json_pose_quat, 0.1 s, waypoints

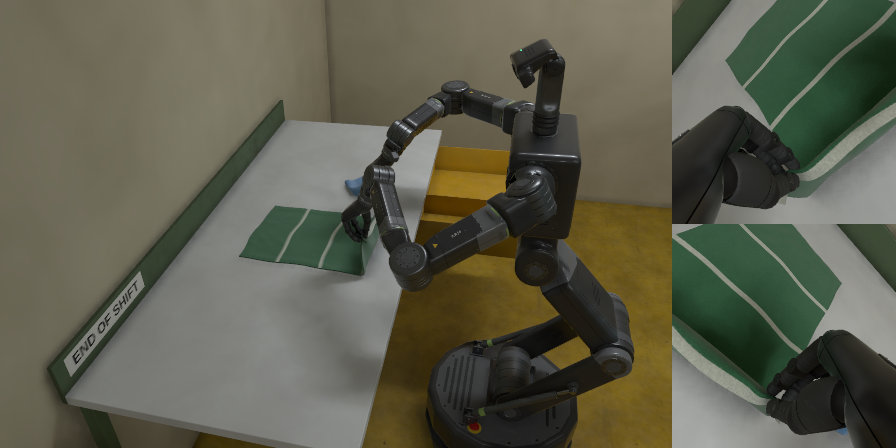R 472 -129 933, -21 -3 -98, 97 12 -21, 1, tips 16 36 125, 23 52 126, 3 51 126, -12 47 122, -27 49 110. L 474 113 933, -21 3 -98, -97 14 21, 0, tips 15 -40 125, 22 -54 126, 4 -52 125, -12 -47 122, -28 -49 110. Base. Camera 92 1486 1932, 27 -79 -56, -96 -29 -5
{"right": {"position": [0.472, -0.129, 0.933], "rotation": [0.069, -0.657, -0.746, 0.080], "gripper": 0.001, "thumb": [0.016, 0.036, 0.125], "index": [0.023, 0.052, 0.126], "middle": [0.003, 0.051, 0.126], "ring": [-0.012, 0.047, 0.122], "little": [-0.027, 0.049, 0.110]}, "left": {"position": [0.474, 0.113, 0.933], "rotation": [0.068, 0.650, -0.752, -0.081], "gripper": 0.000, "thumb": [0.015, -0.040, 0.125], "index": [0.022, -0.054, 0.126], "middle": [0.004, -0.052, 0.125], "ring": [-0.012, -0.047, 0.122], "little": [-0.028, -0.049, 0.110]}, "base": [0.000, 0.000, 0.000]}

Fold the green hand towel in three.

{"right": {"position": [0.470, -0.129, 0.934], "rotation": [0.070, -0.657, -0.746, 0.080], "gripper": 0.000, "thumb": [0.017, 0.062, 0.115], "index": [0.020, 0.038, 0.120], "middle": [0.004, 0.045, 0.122], "ring": [-0.012, 0.048, 0.122], "little": [-0.027, 0.050, 0.110]}, "left": {"position": [0.471, 0.113, 0.934], "rotation": [0.069, 0.650, -0.752, -0.082], "thumb": [0.017, -0.062, 0.115], "index": [0.020, -0.039, 0.120], "middle": [0.004, -0.047, 0.123]}, "base": [0.020, 0.000, 0.000]}
